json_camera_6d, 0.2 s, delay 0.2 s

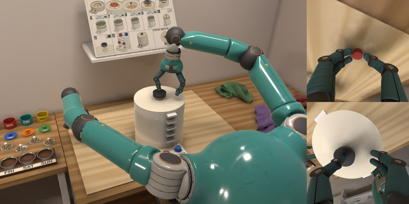R 64 -52 1229, -8 84 54, 99 14 -7, 60, tips 0 -39 145, 12 38 147, -12 37 146. L -299 155 1354, 20 77 61, -65 -36 67, 27, tips 0 22 145, 12 -21 146, -12 -21 147. Base. Camera 874, 1 -85 -52
{"right": {"position": [0.064, -0.052, 1.229], "rotation": [0.139, -0.527, 0.839, 0.987, 0.142, -0.074], "gripper": 0.060, "thumb": [0.000, -0.039, 0.145], "index": [0.012, 0.038, 0.147], "middle": [-0.012, 0.037, 0.146]}, "left": {"position": [-0.299, 0.155, 1.354], "rotation": [-0.731, 0.530, -0.430, -0.653, -0.359, 0.668], "gripper": 0.027, "thumb": [0.000, 0.022, 0.145], "index": [0.012, -0.021, 0.146], "middle": [-0.012, -0.021, 0.147]}, "base": [0.000, 0.000, 0.000]}

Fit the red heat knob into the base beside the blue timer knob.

{"right": {"position": [0.063, -0.048, 1.230], "rotation": [0.134, -0.526, 0.840, 0.989, 0.128, -0.078], "gripper": 0.061, "thumb": [0.000, -0.040, 0.146], "index": [0.012, 0.038, 0.147], "middle": [-0.012, 0.038, 0.146]}, "left": {"position": [-0.299, 0.158, 1.357], "rotation": [-0.731, 0.530, -0.429, -0.652, -0.359, 0.668], "gripper": 0.005, "thumb": [0.000, 0.021, 0.145], "index": [0.012, -0.015, 0.146], "middle": [-0.012, -0.017, 0.146]}, "base": [0.000, 0.000, 0.000]}
